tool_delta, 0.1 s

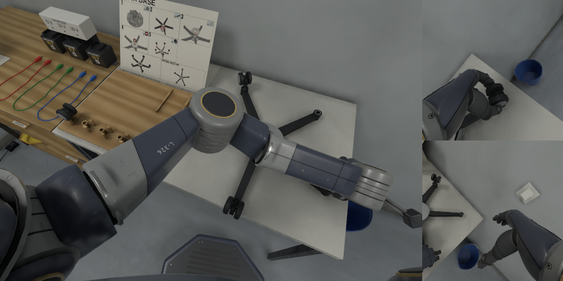R 488 259 290, 0 100 0, 16 0 99, 96, tips 15 -12 123, 21 106 124, 4 106 125, -13 107 122, -28 104 102. L 368 569 199, 0 100 -1, -70 0 -72, 41, tips 15 -18 124, 24 -73 125, 7 -74 125, -10 -43 56, -22 -41 51. Base. Head 9 58. Camera 641, 0 85 53, 100 0 0

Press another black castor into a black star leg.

R500500499500500500500 L500501497500500500485t504457484i497522493m499521492r500501500l501501500 B500500500
